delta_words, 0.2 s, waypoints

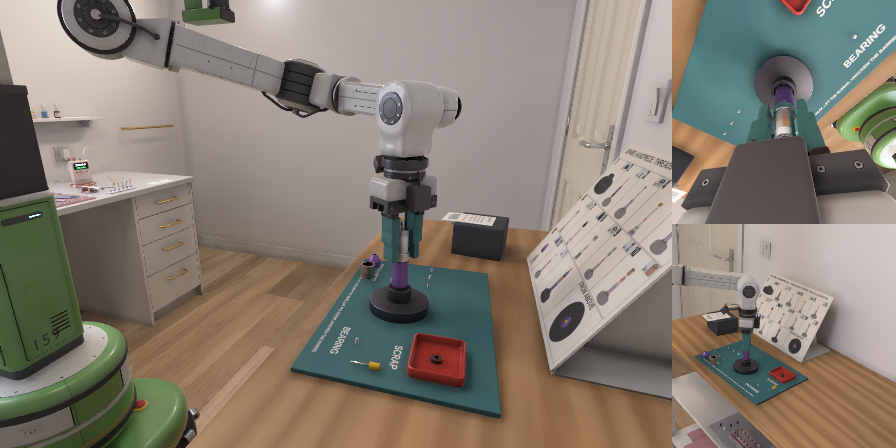R 105 229 588, 0 100 0, -88 0 -47, 31. Base. Camera 340, 0 29 96, 100 0 0

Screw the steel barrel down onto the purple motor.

R left 1 up 1 near 1 ccw 28 B500500500
